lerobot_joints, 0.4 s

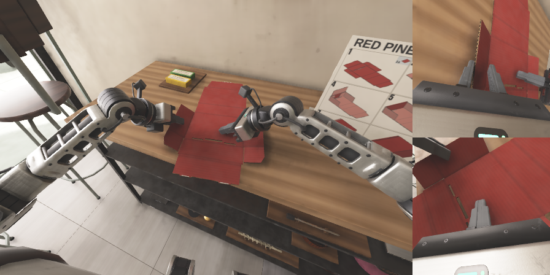R joints 57 27 -66 92 -108 52 -16, 505 36 878, 26 69 -68, 94 -34 1, 0. L joints 22 45 -24 118 -133 68 44, 496 196 895, 62 -34 -70, -6 -92 40, 30. Torso joints 380. Base. Head 11 47. Camera 116 16 1253, 67 14 -73, 20 -98 0
{"right_j1.pos": 56.9, "right_j2.pos": 26.6, "right_j3.pos": -66.3, "right_j4.pos": 92.1, "right_j5.pos": -107.9, "right_j6.pos": 51.6, "right_j7.pos": -16.2, "right_grip.pos": 0, "left_j1.pos": 22.4, "left_j2.pos": 45.0, "left_j3.pos": -23.9, "left_j4.pos": 118.3, "left_j5.pos": -133.5, "left_j6.pos": 68.1, "left_j7.pos": 44.4, "left_grip.pos": 27, "t1.pos": 380.3, "forward.pos": 0.0, "left.pos": 0.0, "turn_left.pos": 0.0, "pan.pos": 11.5, "tilt.pos": 46.9}

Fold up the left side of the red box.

{"right_j1.pos": 56.4, "right_j2.pos": 26.0, "right_j3.pos": -67.3, "right_j4.pos": 90.7, "right_j5.pos": -108.2, "right_j6.pos": 52.4, "right_j7.pos": -16.3, "right_grip.pos": 0, "left_j1.pos": 27.3, "left_j2.pos": 41.5, "left_j3.pos": -25.9, "left_j4.pos": 120.5, "left_j5.pos": -133.1, "left_j6.pos": 72.7, "left_j7.pos": 46.6, "left_grip.pos": 26, "t1.pos": 379.1, "forward.pos": 0.1, "left.pos": -0.2, "turn_left.pos": 0.0, "pan.pos": 11.5, "tilt.pos": 46.9}
